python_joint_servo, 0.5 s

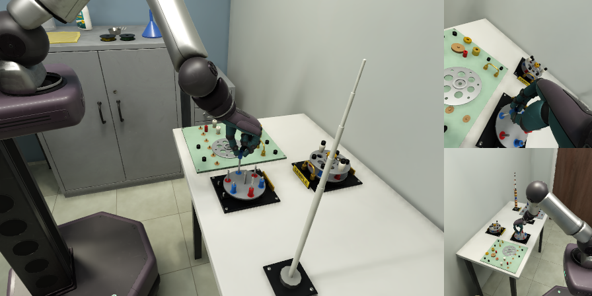R joints 10 51 -44 106 104 45 -110, 477 -301 91, 0 0 -100, 98 -21 0, 4, tips 14 36 124, 24 55 126, 6 56 126, -10 42 59, -22 40 53. Torso joints 662. Base. Camera 151 -760 486, 42 71 -57, 87 -48 4
arm.servo_j([0.183, 0.892, -0.765, 1.850, 1.816, 0.778, -1.918])
arm.gripper.move(0.004)
arm.move_thumb(0.014, 0.036, 0.124)
arm.move_index(0.024, 0.055, 0.126)
arm.move_middle(0.006, 0.056, 0.126)
arm.move_ring(-0.010, 0.042, 0.059)
arm.move_little(-0.022, 0.040, 0.053)
torso.move(0.662)
base.move(0.000, 0.000, 0.000)

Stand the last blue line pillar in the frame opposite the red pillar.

arm.servo_j([0.215, 0.981, -0.717, 1.835, 1.935, 0.783, -2.018])
arm.gripper.move(0.000)
arm.move_thumb(0.014, 0.042, 0.123)
arm.move_index(0.023, 0.051, 0.125)
arm.move_middle(0.007, 0.052, 0.125)
arm.move_ring(-0.010, 0.041, 0.059)
arm.move_little(-0.021, 0.040, 0.053)
